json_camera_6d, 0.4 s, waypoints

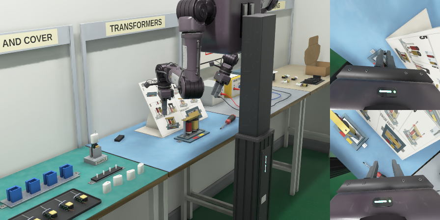R 271 -87 2375, -40 90 17, -22 -28 93, 40. L -3 10 2151, 1 96 29, -17 -28 94, 8. Base. Camera 774, -1 -96 -29
{"right": {"position": [0.271, -0.087, 2.375], "rotation": [-0.890, -0.333, -0.312, -0.224, -0.277, 0.935], "gripper": 0.040}, "left": {"position": [-0.003, 0.010, 2.151], "rotation": [-0.985, 0.062, -0.160, -0.171, -0.281, 0.944], "gripper": 0.008}, "base": [0.000, 0.000, 0.000]}

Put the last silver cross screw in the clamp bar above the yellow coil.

{"right": {"position": [0.271, -0.087, 2.375], "rotation": [-0.890, -0.332, -0.311, -0.222, -0.279, 0.934], "gripper": 0.040}, "left": {"position": [0.084, -0.011, 2.181], "rotation": [-0.707, 0.220, -0.672, -0.707, -0.193, 0.680], "gripper": 0.000}, "base": [0.000, 0.000, 0.000]}
